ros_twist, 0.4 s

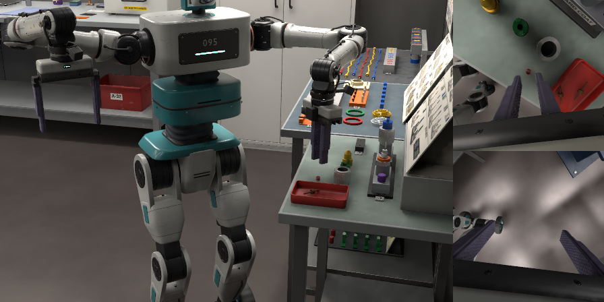R 342 -487 246, 0 0 -100, 0 -100 0, 128. L 485 188 74, 0 0 -100, 100 2 0, 28. Base. Camera 1883 -815 771, -83 42 -37, 45 89 -1

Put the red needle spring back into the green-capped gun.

right_twist: {linear: {x: 0.000, y: 0.000, z: 0.000}, angular: {x: 0.00, y: 0.00, z: 0.00}}
right_gripper: {position: 0.128}
left_twist: {linear: {x: -0.001, y: 0.000, z: -0.047}, angular: {x: 0.00, y: 0.00, z: 0.00}}
left_gripper: {position: 0.028}
cmd_vel: {linear: {x: 0.000, y: 0.000}, angular: {z: 0.000}}
